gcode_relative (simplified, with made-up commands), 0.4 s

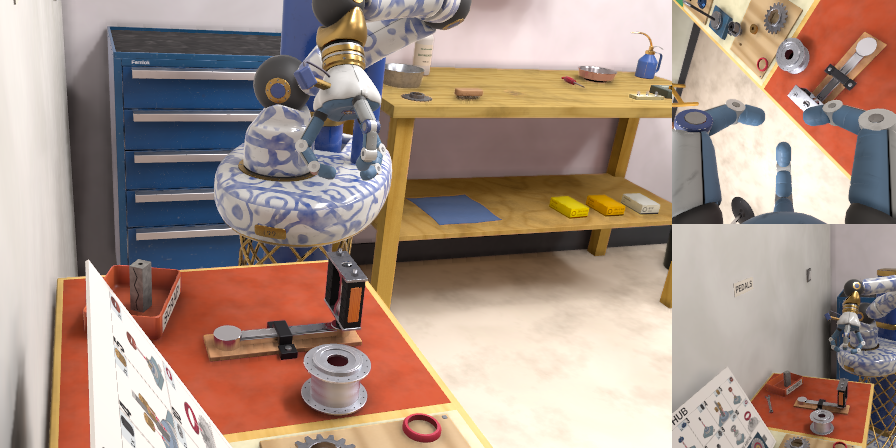R 493 223 239, 51 26 -82, -66 -49 -57, 45, tips 0 -30 133, 27 15 132, -26 15 133. Base. Camera 1398 366 555, -91 -16 -39, -21 97 9

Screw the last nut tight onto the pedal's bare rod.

M2
